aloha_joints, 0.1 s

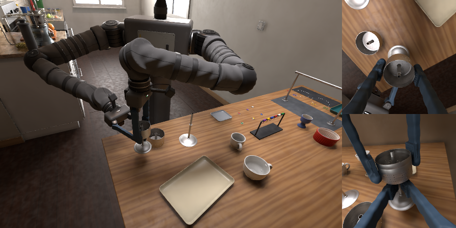R joints 75 44 -105 121 -15 -25 -80, 505 46 108, 48 84 -26, 87 -50 0, 5. L joints 85 22 -75 98 -139 129 -67, 508 49 156, 0 0 -100, 100 -9 0, 60. Camera 946 204 553, -81 -10 -58, -17 98 6
[1.481, 0.392, -1.318, 1.704, -2.434, 2.253, -1.177, 0.48, 1.301, 0.765, -1.829, 2.115, -0.261, -0.429, -1.399, 0.04]

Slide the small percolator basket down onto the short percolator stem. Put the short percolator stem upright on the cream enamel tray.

[1.478, 0.393, -1.318, 1.705, -2.436, 2.250, -1.175, 0.69, 1.303, 0.766, -1.829, 2.117, -0.259, -0.430, -1.399, 0.00]
